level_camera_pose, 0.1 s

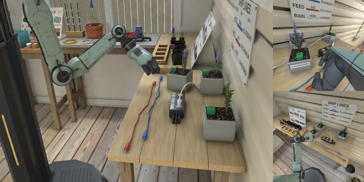R 68 485 1234, 43 88 22, 46 0 -89, 14, tips 23 33 129, 23 80 130, 8 52 90, -14 48 80. Base. Camera 1385, -2 43 90, 100 5 0
R517621558543588522546500411014t500500500i500500500m500500500r500500500 B500500500

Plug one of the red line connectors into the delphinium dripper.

R513622570536587533563503422015t500499500r500500499
